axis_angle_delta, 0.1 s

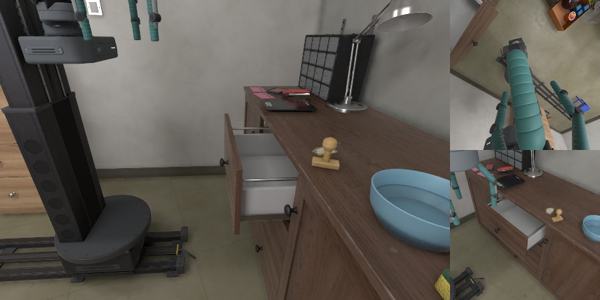R 370 -379 1080, 0 0 -100, 0 -100 0, 128. Base. Camera 536 -922 1090, 6 89 -44, 100 -7 1

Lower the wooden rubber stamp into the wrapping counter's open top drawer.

stay
